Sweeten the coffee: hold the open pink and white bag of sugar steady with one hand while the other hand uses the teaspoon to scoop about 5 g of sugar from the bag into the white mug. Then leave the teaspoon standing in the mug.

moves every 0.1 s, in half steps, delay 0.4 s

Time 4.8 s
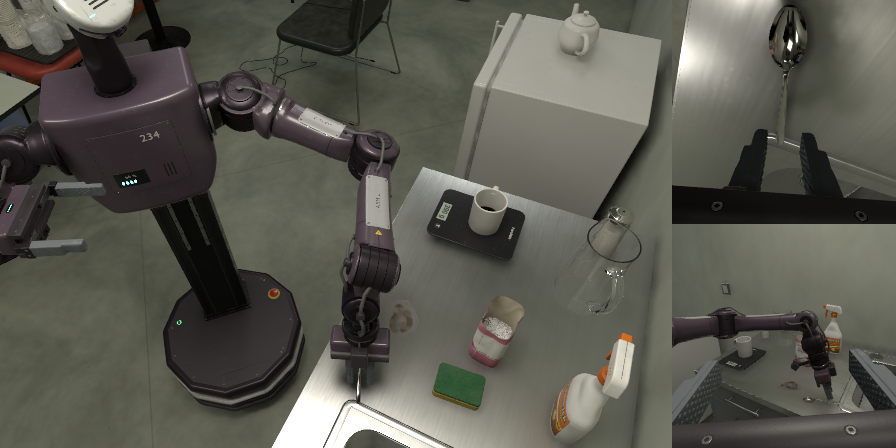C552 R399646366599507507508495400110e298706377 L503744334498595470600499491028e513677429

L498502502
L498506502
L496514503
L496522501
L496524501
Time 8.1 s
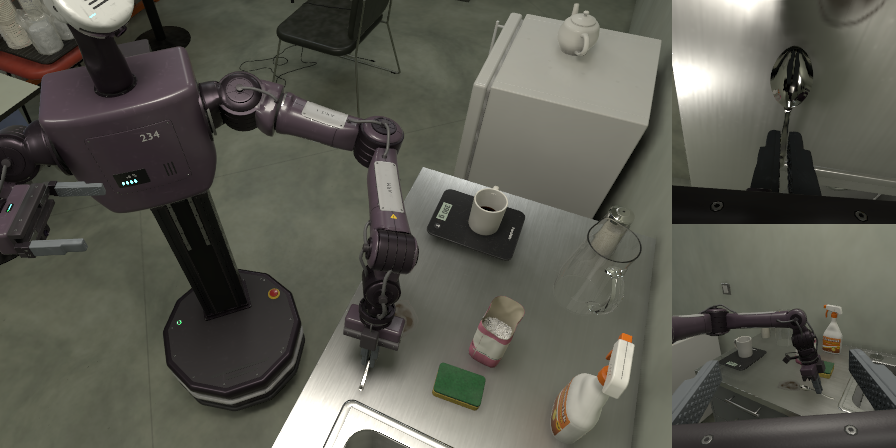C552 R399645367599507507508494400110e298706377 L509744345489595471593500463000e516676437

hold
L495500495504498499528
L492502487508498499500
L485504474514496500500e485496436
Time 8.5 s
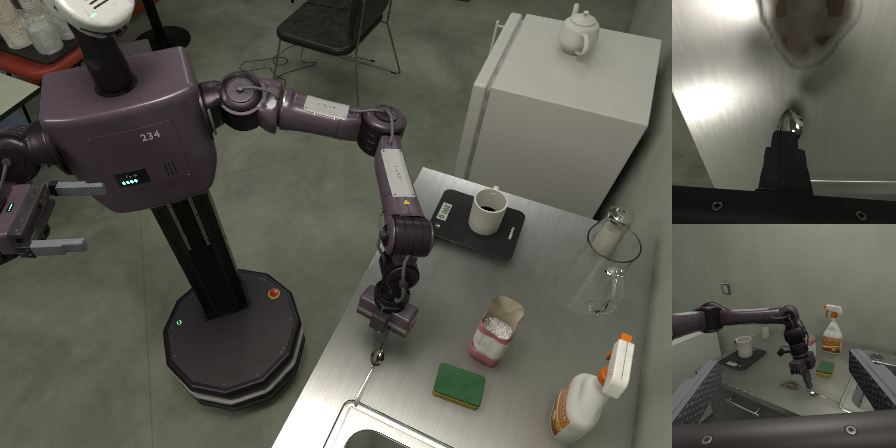C552 R399645367599507507508495400110e299706377 L513743353483595474584500446000e518673444

L481506461520492499500e476484407
L477508451524492498500e462476385
L473510452528492497500e445468380
L473508452528490497500e426458375
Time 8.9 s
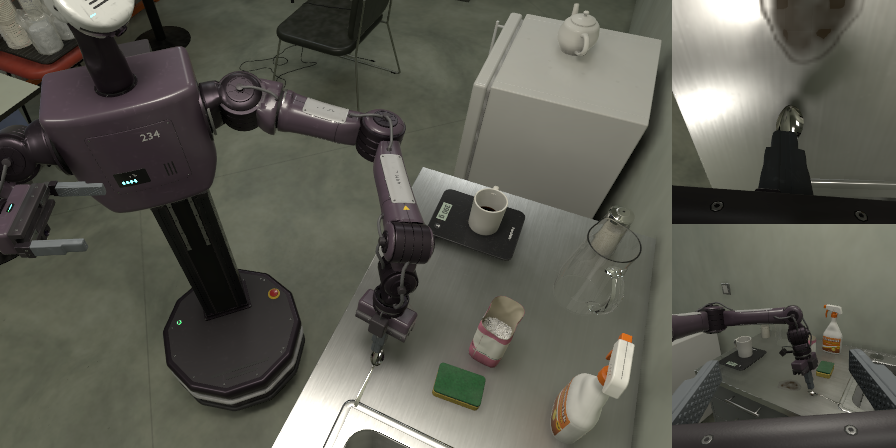C552 R399645367599507507508495400110e298706377 L512744350484596478585502447000e517674440

L476506455526490496500e407458370
L484506466517494495500e407474396
Re500500500 L492510479511496496500e416496423
L497516494e443508453
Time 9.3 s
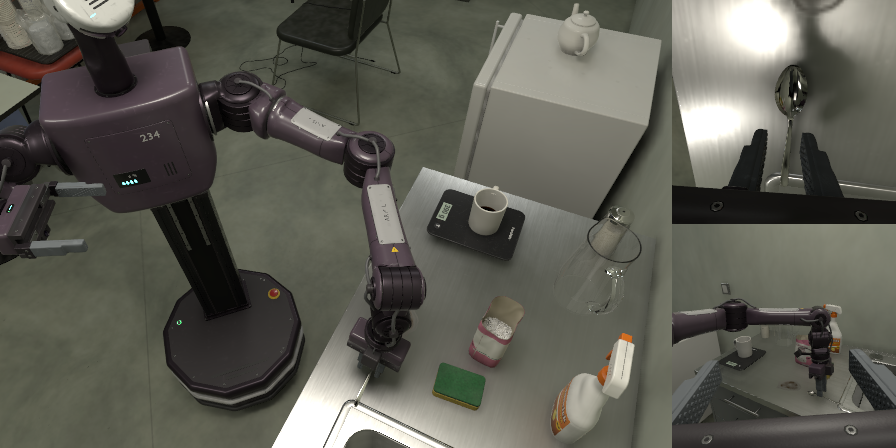C552 R399646366599507507508495400110e298706377 L508747340485599496588511453028e510669418

L498514500e474514480
L499516504e486508490
L499516506e488508492
L499510504e489504494
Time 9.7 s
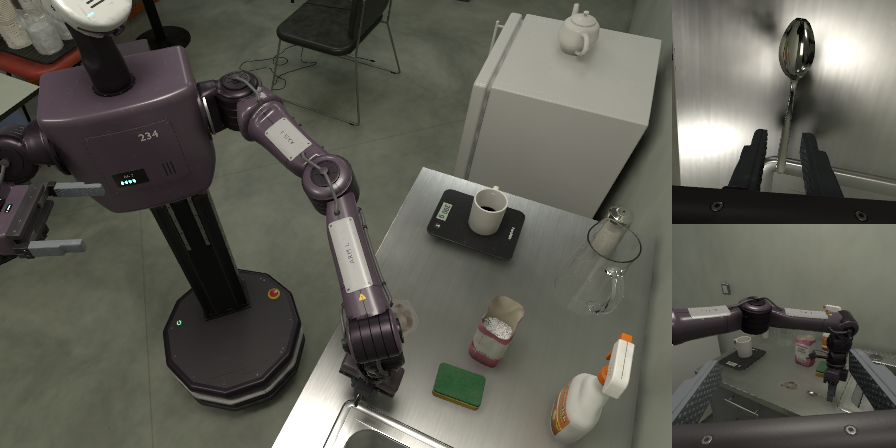C552 R399646366599507507508494400110e298706377 L505749332487599508590515459028e492663396

L497508507
hold
hold
hold
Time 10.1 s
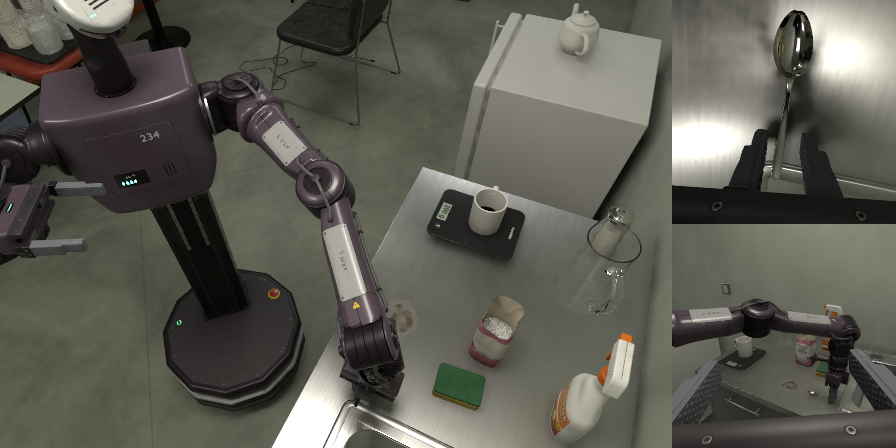C552 R399646367599507507508494400110e298706377 L505752332487599508590515459028e489664394

hold
L497508507500500502472
hold
hold
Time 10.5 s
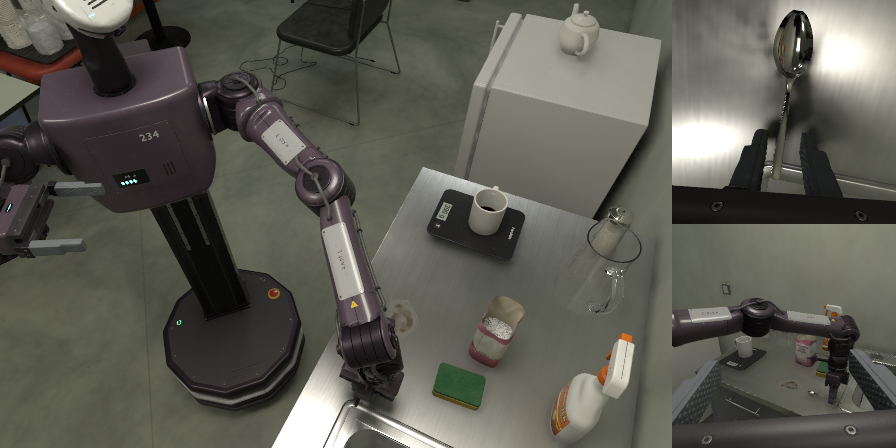C552 R399646367599507507508495400110e298706377 L505752332488599507590514459028e490663394

hold
hold
hold
hold
hold
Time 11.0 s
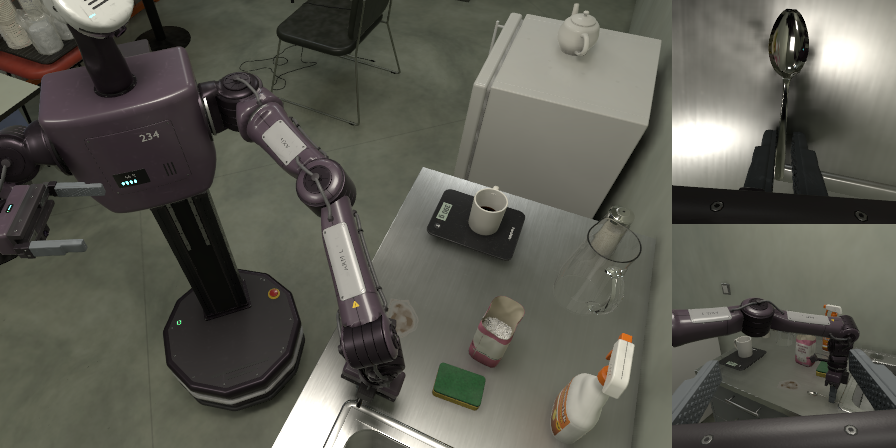C552 R399646366599507507508495400110e298706377 L506752331487599507590514460008e490664394

hold
L497498509
L498490511502502500500
L503472516500506498500e518476511
L506460525500510498500e530456521
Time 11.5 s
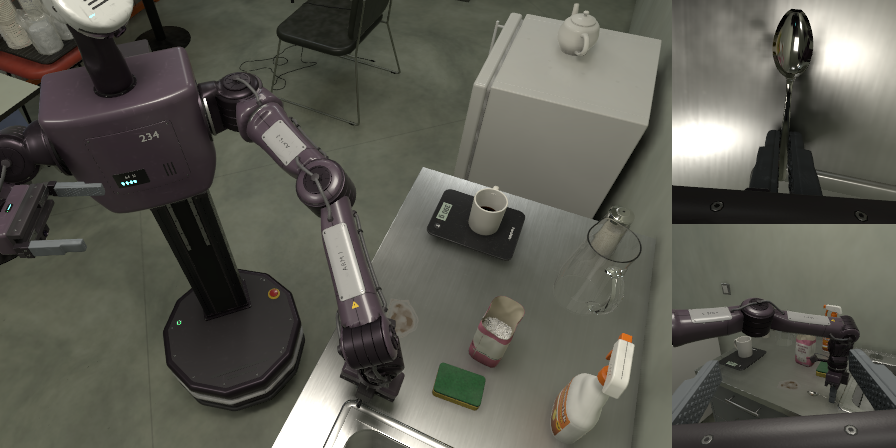C552 R399646366599507507508495400110e298706377 L505752332487599507590515459007e490664394

L515464542498520498500e543452537
L526476556498528498500e547456547
L534486565497534496500e546466553
L534490567495536497500e542472556
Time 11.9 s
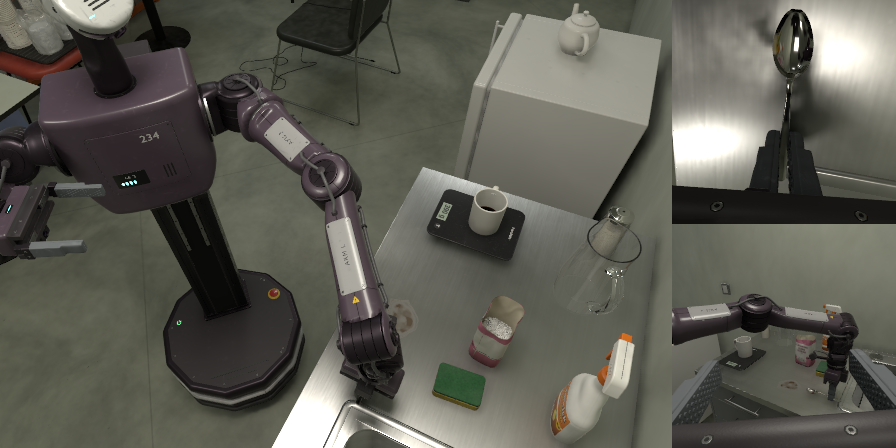C552 R399646366599507507508495400110e298706377 L506749333488599508589514456007e492661396

L534494567497536496500e538482556
L534494565497536496500
L534494567495536497500
L534496567495536497500
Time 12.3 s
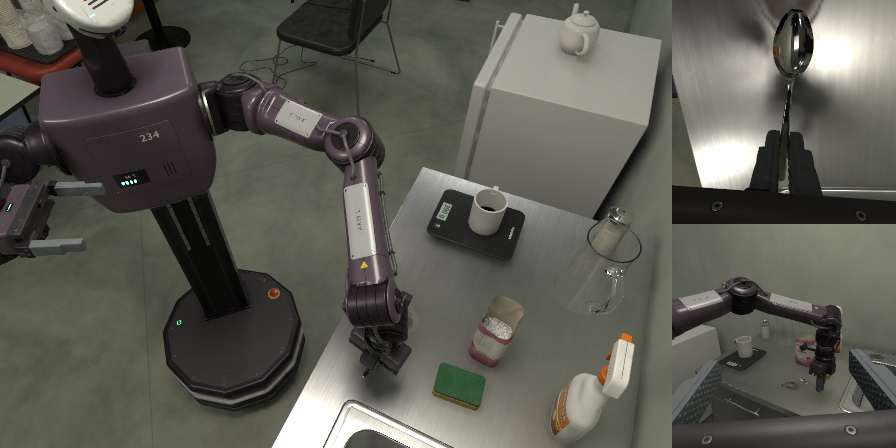C552 R399645367599507507508494400110e298706377 L512744345492599508577511437007e503651408

L536498567495536497500
L536498565495536497500
L538500565496534499500
L538502567498534498500
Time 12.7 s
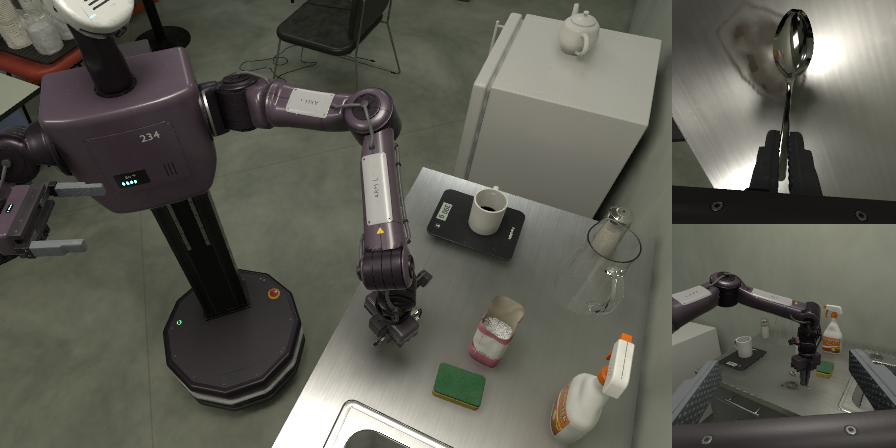C552 R399646366599507507508495400110e298706377 L519743360497600506557507418007e512647423

L536504567496536499500
L536506567496536499500e513530575
L536506569494536499500e507530578
L538508569496536499500e504532572
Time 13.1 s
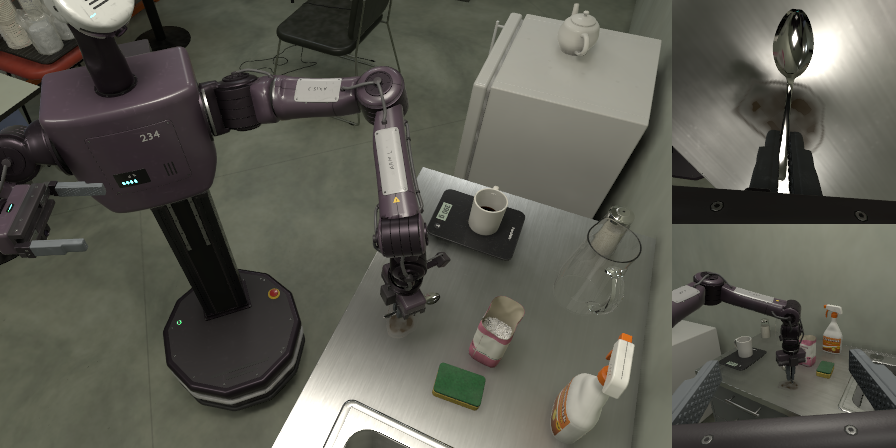C552 R399646367599507507508495400110e298706377 L528744374500600503533503406007e517647439

L538508565495536497500
L536510565496534499500
L526512546496526499500
L517516529498516498500
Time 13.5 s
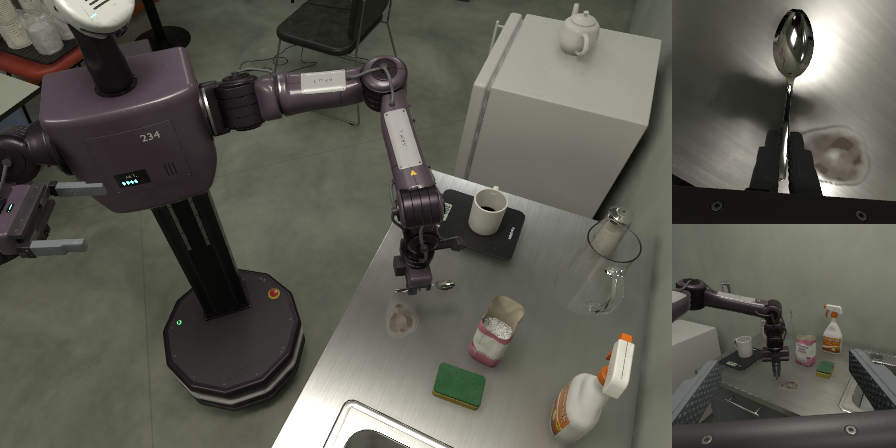C552 R399646367599507507508495400110e298706376 L536745389501600499506499400007e520652456

L509518517498510498500
L504518511498506500500
L501512508500504500500
L499508506
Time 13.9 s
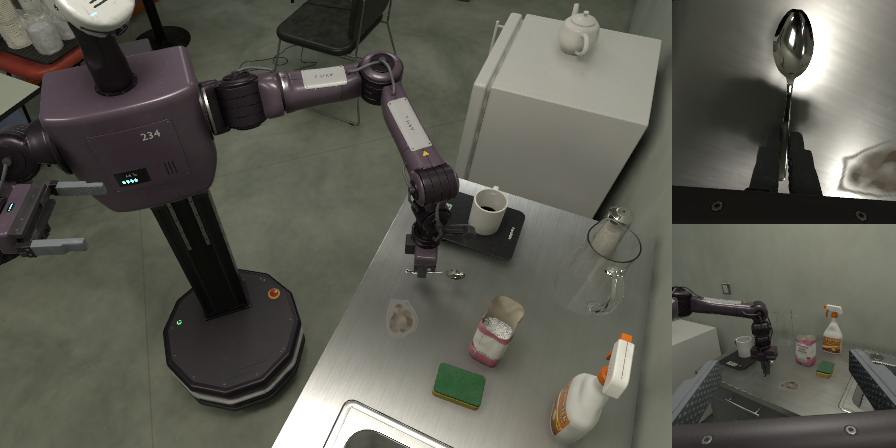C552 R399645367599507507508494400110e298706377 L543748401501600496484496401007e519658470

hold
hold
hold
hold
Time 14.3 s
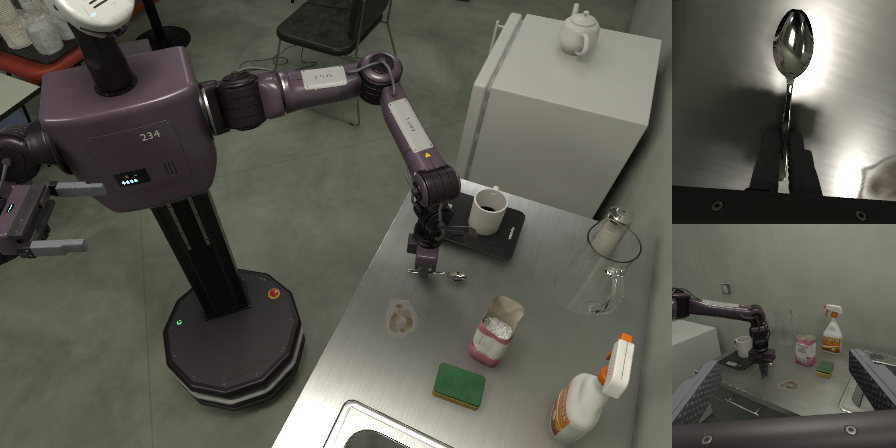C552 R399646366599507507508495400110e298706377 L544752403501600495479495402007e518660472

hold
L496494503
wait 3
L496498501500500500519
hold
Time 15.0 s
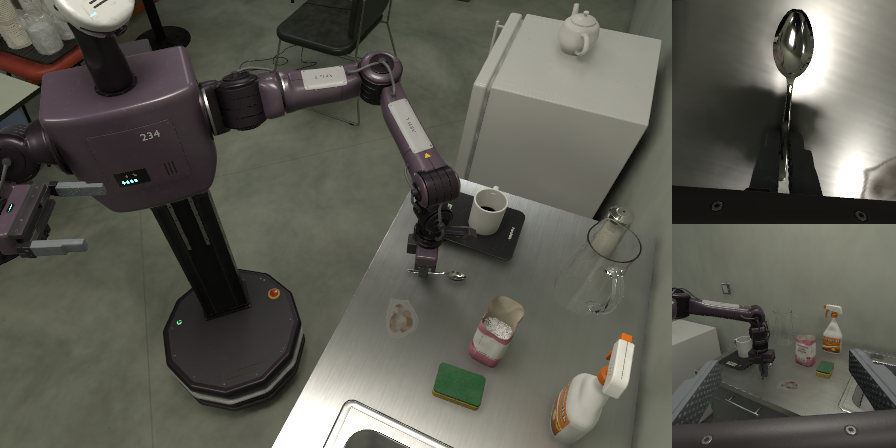C552 R399646367599507507508495400110e298706377 L544752403501600495480495402007e518660472

hold
hold
L498498502
hold
L498494502498500498504
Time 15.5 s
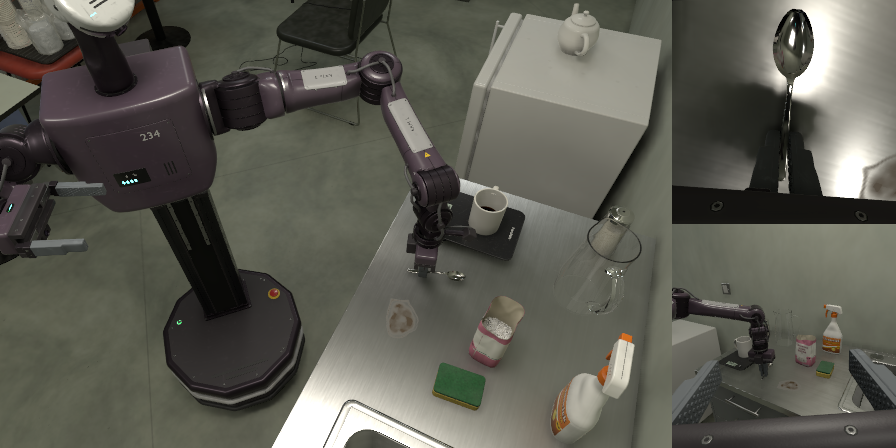C552 R399646367599507507508495400110e298706377 L544752403501600495480495402014e518660472

L498484500497502494500
L502470498496504487500
L505456493492506479500
L508454486487508472540
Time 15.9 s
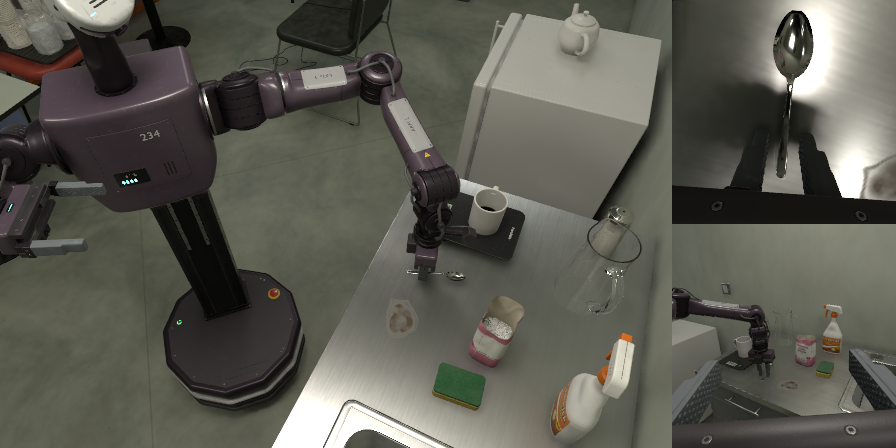C552 R399646367599507507508495400110e298706377 L544752403501600495480495402030e518660472

L512464476486508468540
L517478467486508466540
L518486460486510466540
L517488458486510466537
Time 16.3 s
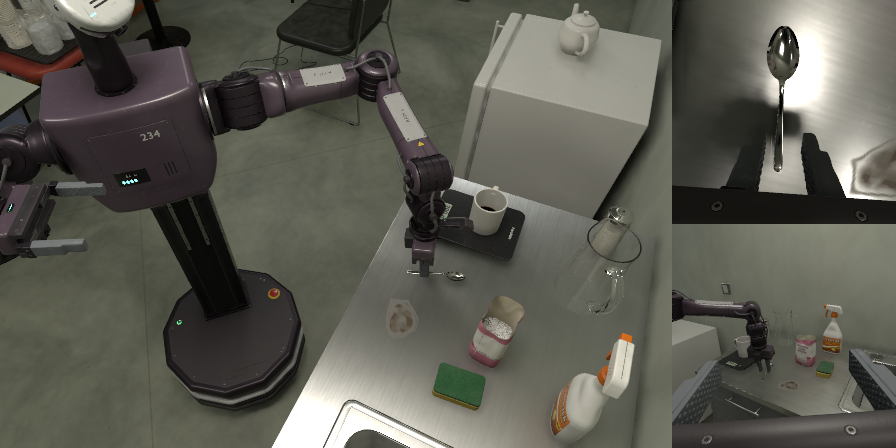C552 R399646367599507507508495400110e298706377 L545745401513599490475493403037e517661477

L517488457486508466500
L517490458484508466500
L517490458484510466500
L515488459486510466500
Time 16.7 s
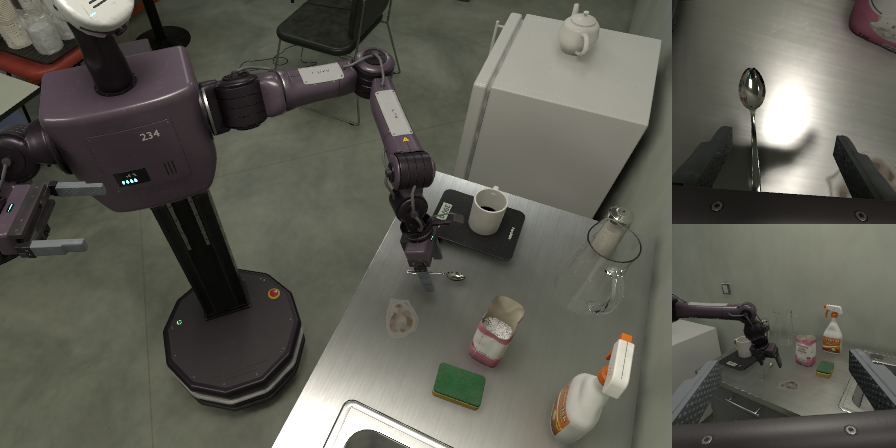C552 R399646367599507507508495400110e298706377 L549740394536591478466491406094e515663481

L515486457486510466500
L515486455484510466500
L515488457484510466500
L515486459486510466500
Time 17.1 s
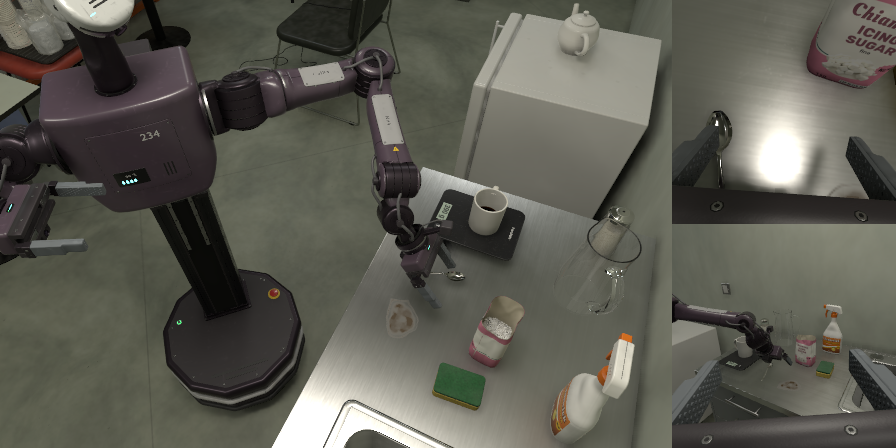C552 R399645367599507507508495400110e298706377 L554739384556576466458491410110e515663482

L515486459486510466500
L513486459484510466500
L511486459484510466500e509510444
L509486468489508471500e506516450
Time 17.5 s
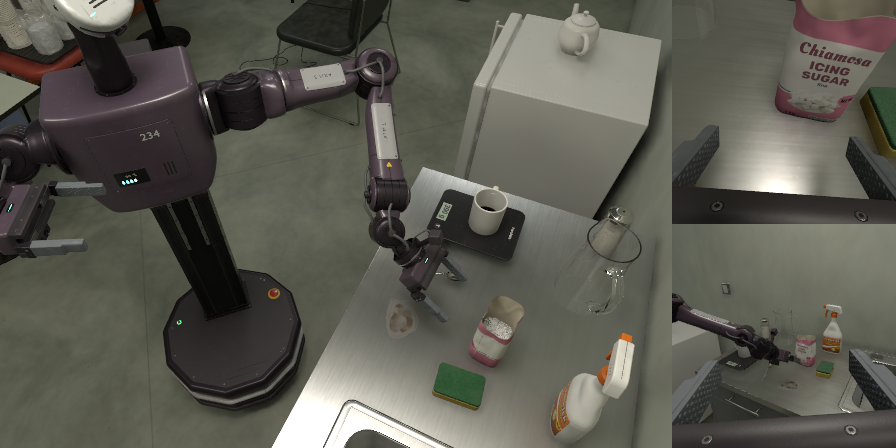C552 R399646367599507507508495400110e298706377 L558736374570556455450494414110e516662479

L504490479493506481500e504516465
L502494489494504489500
hold
hold
